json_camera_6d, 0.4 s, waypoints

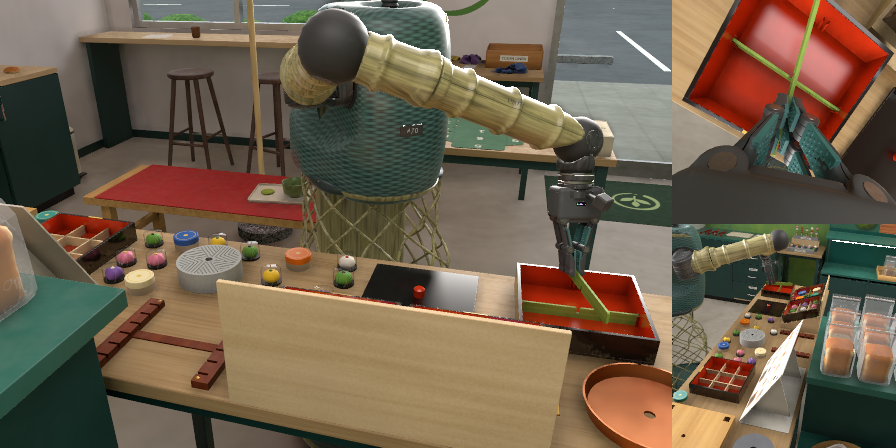R 443 77 1086, 1 99 14, -100 1 -2, 3. Base. Camera 1460, -1 -91 -42
{"arm": {"position": [0.443, 0.077, 1.086], "rotation": [0.019, 0.140, -0.990, -1.000, 0.014, -0.017], "gripper": 0.003}, "base": [0.000, 0.000, 0.000]}

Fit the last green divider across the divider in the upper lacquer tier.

{"arm": {"position": [0.449, 0.093, 1.095], "rotation": [-0.084, 0.136, -0.987, -0.996, -0.030, 0.081], "gripper": 0.000}, "base": [0.000, 0.000, 0.000]}
